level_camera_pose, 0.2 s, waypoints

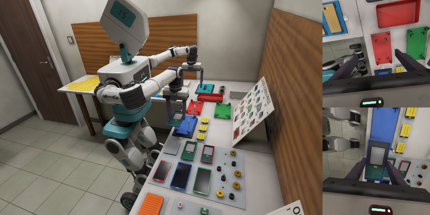R 37 546 829, -1 100 -1, 94 0 -35, 71. L 178 537 1220, 0 100 0, 94 0 -35, 128. Base. Camera 1516, -5 50 86, 100 9 0
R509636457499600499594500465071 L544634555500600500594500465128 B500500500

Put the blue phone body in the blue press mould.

R515636469500600500594500465057
